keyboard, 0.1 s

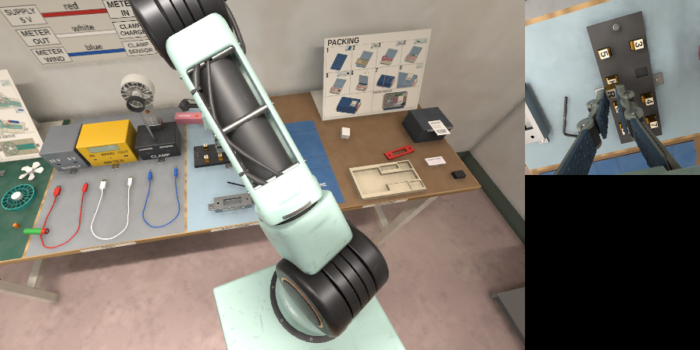R -146 663 570, -1 100 2, -17 -2 98, 13. Base. Camera 755, 0 83 56, 100 0 0

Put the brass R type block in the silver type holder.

> d4 s24 x12
